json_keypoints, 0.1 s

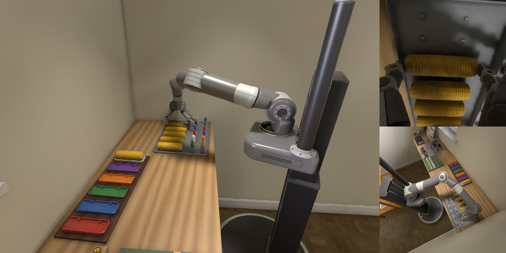R 690 -194 43, 0 0 -100, -94 -35 0, 136, tips 0 -84 177, 30 121 160, 0 76 179, -30 121 160. Base. Camera 16 959 660, 41 -81 -43, -89 -45 1
{"arm": {"points": [689.9, -193.3, 162.7, 763.0, -166.1, 42.7, 617.0, -220.9, 42.6], "thumb": [0.0, -83.6, 176.5], "index": [30.3, 120.9, 160.3], "middle": [0.0, 75.6, 178.7], "ring": [-30.3, 120.9, 160.4]}, "base": [0.0, 0.0, 0.000]}

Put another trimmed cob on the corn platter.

{"arm": {"points": [690.2, -193.2, 168.0, 755.4, -169.0, 48.0, 625.0, -217.9, 48.1], "thumb": [0.0, -75.5, 178.5], "index": [30.3, 113.4, 166.5], "middle": [0.0, 64.7, 180.6], "ring": [-30.3, 113.4, 166.5]}, "base": [-0.2, 0.0, 0.000]}
